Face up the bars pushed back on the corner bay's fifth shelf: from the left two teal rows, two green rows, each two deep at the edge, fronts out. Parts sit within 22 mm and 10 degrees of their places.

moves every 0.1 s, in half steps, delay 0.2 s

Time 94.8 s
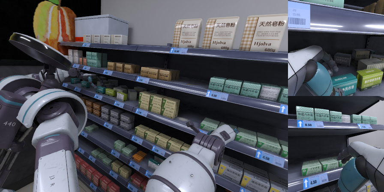C515 R594584405520563575585451518119t521486652i530630654m506630654e481594282 L399577592567572483445533424052t522477653i530403654m505407655e250575528

L549484461489524466500i500503500
L550492463496526466500i500503500
L539502468505522469500
L523506474513516474500
L507510478518508477500
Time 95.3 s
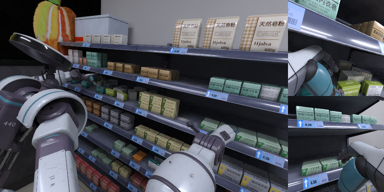C515 R594584405520563575585451518119t521486652i530630654m506630654e481594282 L409571582578551465441542431052t521478653i530405654m505406655e253580531

L496512481521504481500
L487514485522502487500
L480514485523500491500
L475512486523498494500
L470510485522498497500e479526470
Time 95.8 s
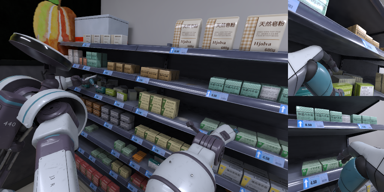C515 R594584405520563575585451518119t521486652i530630654m506630655e481594282 L411572576584542466446563444051t521478653i530406654m505406655e254592530

L467506484522498500500e481530469
L465506485517498500500e480526468
L465504485511498502500e481522469
L466504487508498504500e481522469
L469502487506496505500e482522471
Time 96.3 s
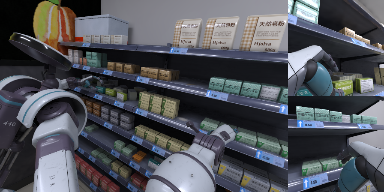C515 R594584405520563575585451518119t521486652i530630654m506630654e481594282 L404574573586545476449574456051t521478653i530406654m505406655e249598522

L469498487505496504500e482516471
L469498487503496505500e481508472
L470496489502496506500
L474494487500494507500
L474492487499494506500
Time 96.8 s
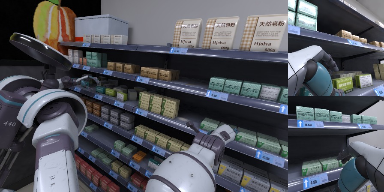C515 R594584405520563575585451518119t521486652i530630654m506630654e481594282 L395575570585549482448575458051t521478653i530406654m505406655e244602514

L474490487499492506500
L473488489498490504500
L472486488496490505500
L471486486496488505500
L471486486493486505500
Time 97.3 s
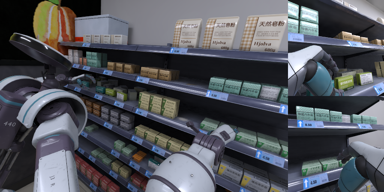C515 R594584405520563575585451518119t521486652i530630654m506630654e481594282 L388573568584553488448572454051t521478653i530406654m505406655e238600507

L470486485491486504500
L466488482487486506500e474486460
L463492482484484509500
L465504478479484515500
L471516479477484519500
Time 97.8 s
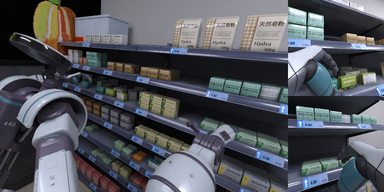C515 R594584405520563575585451518119t521486652i530630654m506630654e481594282 L380570564583556494451566443051t521478653i530406654m505406655e232598498

L480524482479488522500
L489526488482490520500
L494524492485494518500
L498518494490496514500
L499510496
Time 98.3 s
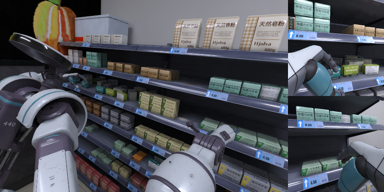C515 R594584405520563575585451518119t521486652i530630654m506630654e481594282 L373574560574567493451547426051t521478653i530406654m505406655e228595491

hold
hold
hold
hold
B499497500
B497491500
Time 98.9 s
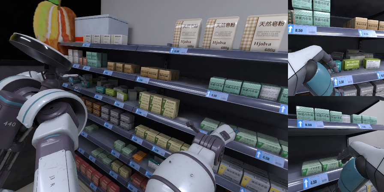C515 R594584405520563575585451518119t521486652i530630654m506630654e481594282 L373577559570571492450540423051t521478653i530406654m505406655e228594492

B494484500
B492478500
B490473500
B488469500
B486466500
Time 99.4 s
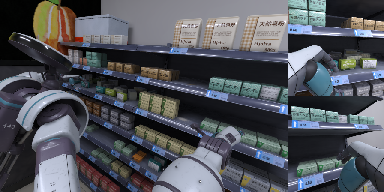C515 R598584399521563575585451518119t521486652i530630654m506630654e484594277 L377577553570571491450540423051t521478653i530406654m505406655e232594487

L500500500 B486464500
B486462500
B486462500
B486464500
B487467500
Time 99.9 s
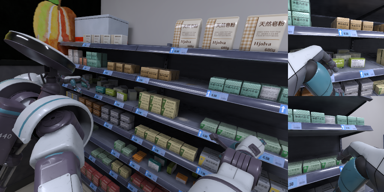C515 R609584383520563575585451518119t521486652i530630654m506630654e494594262 L388577537570571492450541424051t521478653i530406654m505406655e242593472

B489470499
B491475499
B493480500
B495486501
B497493500
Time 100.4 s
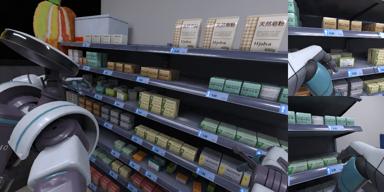C515 R618584368520563575585451518119t521486652i530630654m506630655e504594247 L398577523570571492450541424051t521478653i530406654m505406655e252593458

hold
hold
hold
hold
hold
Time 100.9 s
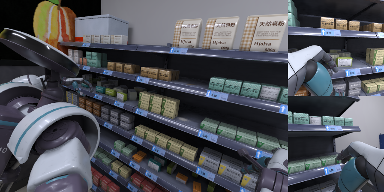C515 R619584367521563575585451518119t521486652i530630654m506630655e506594244 L399577521570571492450541424051t521478653i530406654m505406655e254593454

hold
hold
hold
L502504503505496497500t500503500i500498500m500498500
L506508505509494491500t500506500i500494500m500494500
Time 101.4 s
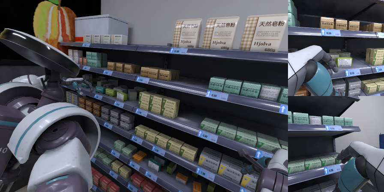C515 R620584366520563575585451518119t521486652i530630654m506630654e506594244 L399577521570571492450541424051t521478653i530406654m505406655e254593454

L512512506515492490500t500507500i500493500m501493500
L517514510518490487500
L525514514522490487500m500498500
L530514518525490487500
L533512519525492490500
